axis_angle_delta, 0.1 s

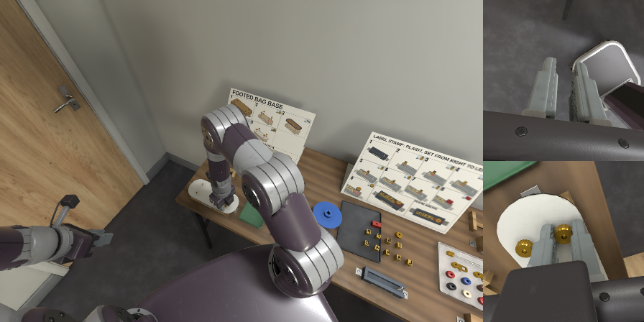R 403 -115 59, 1 0 -100, -43 90 0, 19. L 332 245 294, 30 -26 -92, -67 -74 -1, 18. Base. Head -23 53. Camera 11 -28 884, 56 -24 -80, -39 -92 0

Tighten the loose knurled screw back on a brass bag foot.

right position: 0.0 0.0 0.0; rotation: -0.16 0.71 0.68 0.2; gripper: 1.3
left position: 0.0 0.0 0.0; rotation: 0.98 -0.18 -0.02 0.1
base: 0.0 0.0 0.0
